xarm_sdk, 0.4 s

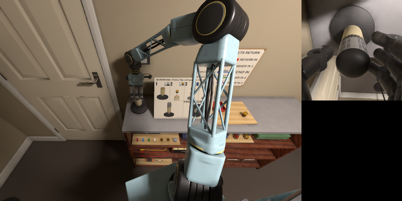R 689 32 998, 0 0 -100, -94 34 0, 69, tips 0 -44 176, 30 40 178, 0 49 178, -30 39 178. Camera 16 176 1623, 65 -24 -72, -34 -94 0
arm.set_servo_cartesian([689.4, 32.0, 998.5, -179.7, 0.1, -109.7])
arm.set_gripper_position(385)
arm.move_thumb(0.0, -43.7, 175.6)
arm.move_index(30.3, 39.6, 177.8)
arm.move_middle(0.0, 48.6, 178.1)
arm.move_ring(-30.3, 39.5, 177.7)

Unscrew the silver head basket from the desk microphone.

arm.set_servo_cartesian([687.9, 32.2, 1000.2, -179.7, 0.0, -153.7])
arm.set_gripper_position(359)
arm.move_thumb(0.0, -44.0, 175.6)
arm.move_index(30.3, 39.6, 178.0)
arm.move_middle(0.0, 44.9, 178.1)
arm.move_ring(-30.3, 40.9, 177.7)
